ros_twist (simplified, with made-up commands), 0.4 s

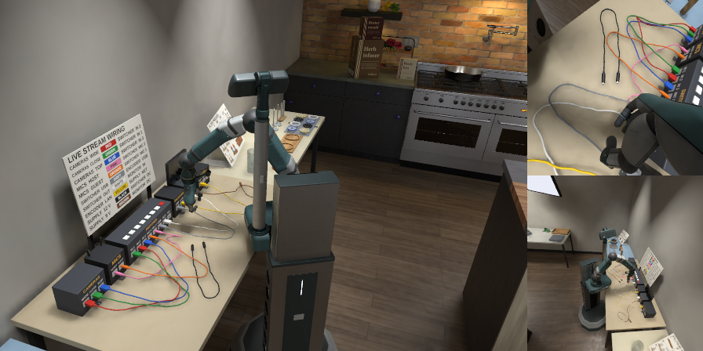R 237 397 981, 47 -39 -79, -64 47 -61, 11, tips 17 29 106, 18 65 108, 6 43 74. Base. Camera -1448 472 2043, 86 -19 -48, -20 -98 3

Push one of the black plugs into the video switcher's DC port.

twist: {linear: {x: -0.002, y: -0.001, z: -0.001}, angular: {x: 0.00, y: 0.00, z: 0.00}}
gripper: {position: 0.010}
thumb: {thumb_x: 0.000, thumb_y: 0.000, thumb_z: 0.000}
index: {index_x: 0.000, index_y: 0.000, index_z: 0.000}
middle: {middle_x: 0.000, middle_y: 0.000, middle_z: 0.000}
cmd_vel: {linear: {x: 0.216, y: 0.020}, angular: {z: 0.472}}
